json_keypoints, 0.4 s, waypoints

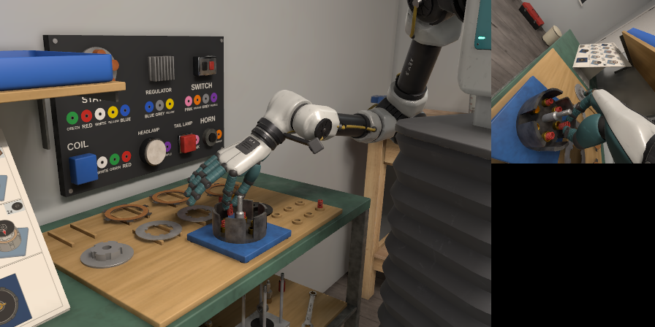R 367 -322 84, 23 -24 -94, 91 41 12, 49, tips 19 34 124, 21 57 127, 4 139 114, -16 134 108, -35 118 91. Base. Camera 653 476 405, -36 -89 -27, -93 37 1
{"arm": {"points": [339.3, -292.9, 197.5, 336.0, -335.7, 80.2, 398.7, -307.5, 88.6], "thumb": [18.9, 33.5, 124.1], "index": [20.7, 56.7, 126.9], "middle": [3.7, 138.8, 114.2], "ring": [-16.0, 133.5, 108.2], "little": [-34.5, 118.3, 91.2]}, "base": [0.0, 0.0, 0.000]}

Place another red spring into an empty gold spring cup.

{"arm": {"points": [341.8, -292.4, 197.4, 344.9, -332.3, 81.0, 394.6, -310.1, 87.7], "thumb": [19.2, 38.9, 122.9], "index": [20.4, 51.6, 125.5], "middle": [3.8, 138.0, 115.0], "ring": [-16.0, 133.6, 108.1], "little": [-34.4, 118.3, 91.2]}, "base": [-0.3, -0.1, 0.000]}
